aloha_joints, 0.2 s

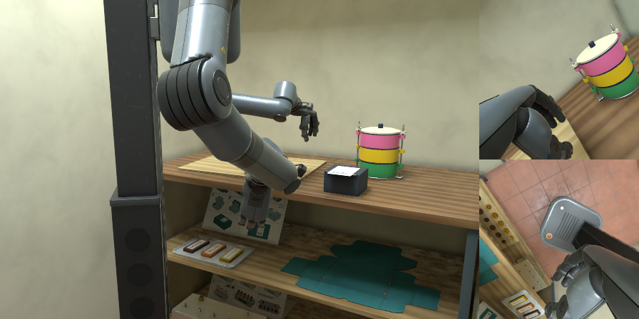R joints -14 45 -51 106 -128 43 -45, 190 -6 887, 14 92 -36, -29 -31 -91, 35, tips 17 21 124, 26 72 125, 6 73 124, -15 73 121. L joints -19 35 -15 111 -25 -64 79, 461 422 1008, 19 20 -96, -69 -67 -28, 32, tips 17 -23 123, 26 -70 125, 6 -72 125, -15 -72 121. Torso joints 882. Base. Camera -7 -1023 1244, 14 97 -21, 99 -15 -1
[-0.330, 0.613, -0.255, 1.935, -0.432, -1.109, 1.379, 0.33, 0.017, -0.023, 0.123, 0.026, -0.070, 0.125, 0.006, -0.072, 0.125, -0.015, -0.072, 0.121, -0.252, 0.789, -0.893, 1.857, -2.226, 0.743, -0.780, 0.36, 0.017, 0.021, 0.124, 0.026, 0.072, 0.125, 0.006, 0.073, 0.124, -0.015, 0.073, 0.121, 0.882, 0.000, 0.000, 0.000]

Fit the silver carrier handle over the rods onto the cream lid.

[-0.476, 0.572, -0.255, 1.949, -0.611, -1.072, 1.520, 0.30, 0.017, -0.022, 0.123, 0.026, -0.071, 0.125, 0.006, -0.071, 0.125, -0.015, -0.072, 0.120, -0.251, 0.787, -0.894, 1.852, -2.225, 0.741, -0.783, 0.36, 0.017, 0.021, 0.124, 0.026, 0.072, 0.125, 0.006, 0.073, 0.124, -0.015, 0.073, 0.121, 0.883, 0.000, 0.000, 0.000]
